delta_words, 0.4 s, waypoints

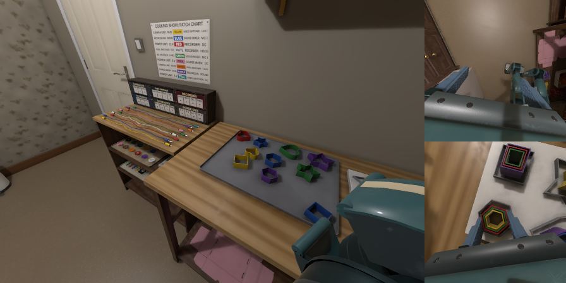R 631 432 225, -39 92 1, 3 0 100, 49. L -529 177 -62, 0 100 0, 85 0 53, 110. Base. Head -32 33. Camera 473, 0 55 84, 100 0 0

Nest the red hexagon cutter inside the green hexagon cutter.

R right 0 open 15 L right 0 B500500500
